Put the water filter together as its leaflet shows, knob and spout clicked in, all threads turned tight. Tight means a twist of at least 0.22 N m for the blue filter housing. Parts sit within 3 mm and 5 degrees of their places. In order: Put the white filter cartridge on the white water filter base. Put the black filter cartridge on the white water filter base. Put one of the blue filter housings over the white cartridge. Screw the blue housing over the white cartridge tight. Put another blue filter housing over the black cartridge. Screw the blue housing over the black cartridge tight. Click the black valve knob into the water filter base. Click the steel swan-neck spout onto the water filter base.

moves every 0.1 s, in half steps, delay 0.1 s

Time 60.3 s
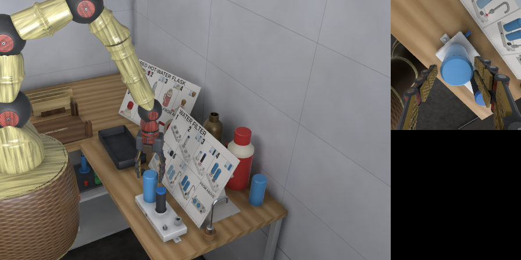C533 R473753558500600500599500487068e427592540

hold
R500470497
R504442498500496500500
R524422501500476500500
R545422501500452500518
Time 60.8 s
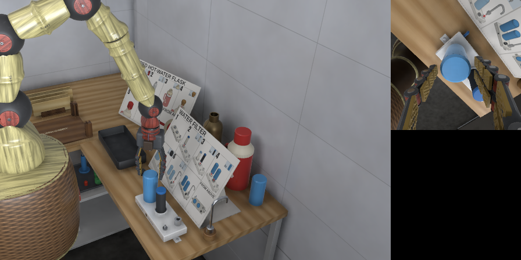C533 R473748558500600500599500488068e424589539

R571426503500426500500
R581434501500408503500
R581442501500398503500
R575446501500396500500
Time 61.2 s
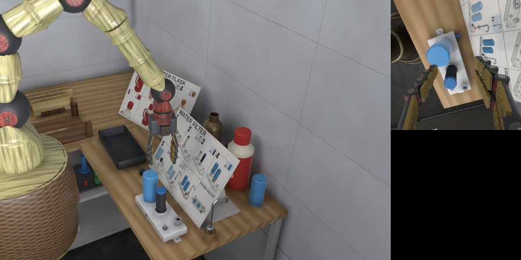C533 R486733559500600500593500536068e423584537

R569450502501396499500
R568454500501396499500
R567460502500396500500
R568464503500396500500
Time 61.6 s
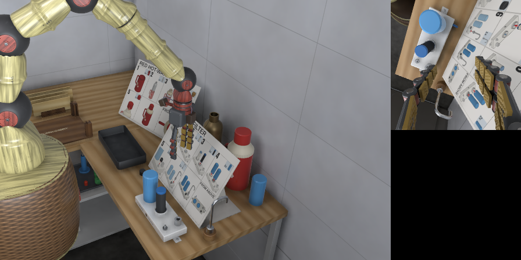C533 R501723560500600501544500590074e427584536

R568466503500398500500
R569468502501398499500
R568472500501396499500
R568476500501396499500
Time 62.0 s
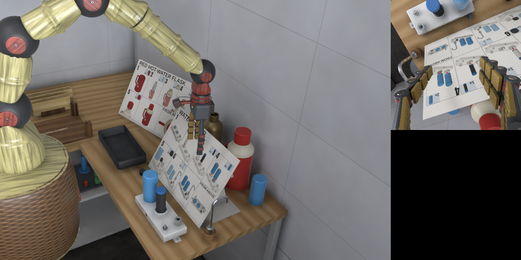C533 R516716561499600500471500596086e434586537

R571478503501398499500
R574482503501398499500
R577486503500396497500
R579490503500396497500
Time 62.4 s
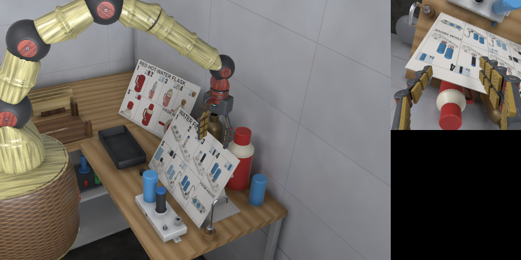C533 R531712562499600500414499550086e443592538

R584492504501398499500
R586496504501398499500
R589498504501402499500
R588500505501410499500
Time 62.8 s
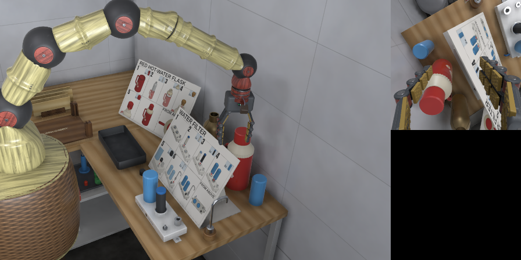C533 R549711563499600500402499478086e455602539

R578502504501426499500
R562504503501444496500
R535502500501468496500
hold
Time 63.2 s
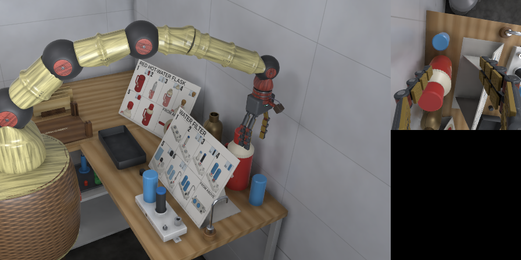C533 R566712564498600500428499430086e466617540

hold
hold
hold
hold
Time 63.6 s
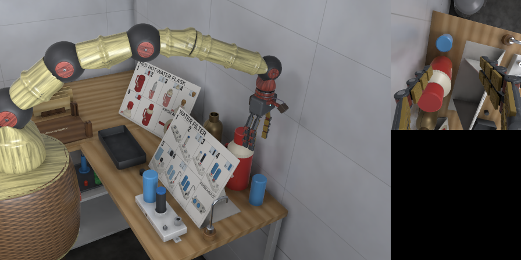C533 R567712564500600500432500427086e467618540

R499500501
R497498503
hold
hold
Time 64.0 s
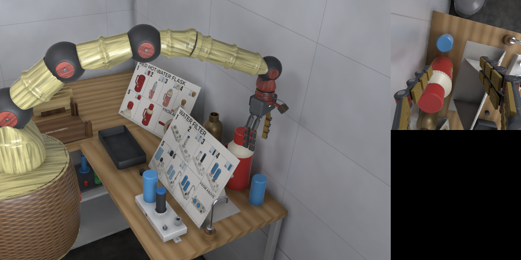C533 R568712564500600500432500427086e467618541

R496496499
hold
R501506501
R516524506500498500500
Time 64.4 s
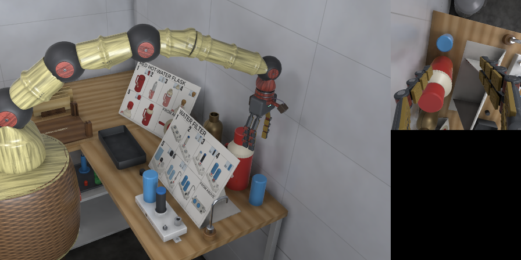C533 R567712564500600500432500427086e467618541

R526546513500496500500
R532566516500494500500
R527576515500492500500
R520580511501490499500
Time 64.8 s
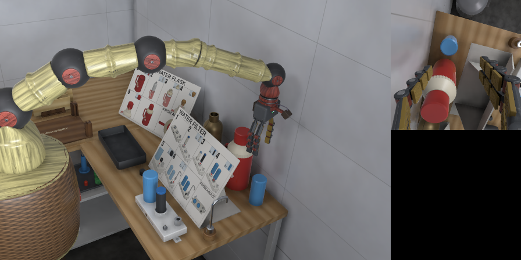C533 R573721567499600500434499425086e472630542

R512576505500492497500
R504568501500494497500
R499558501500494497500
R497546500
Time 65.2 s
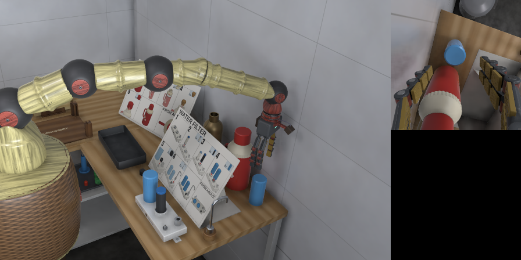C533 R577738568499600500438499421086e477645544

R497530500501498499500
R494514500501498499500
Re504544504
hold
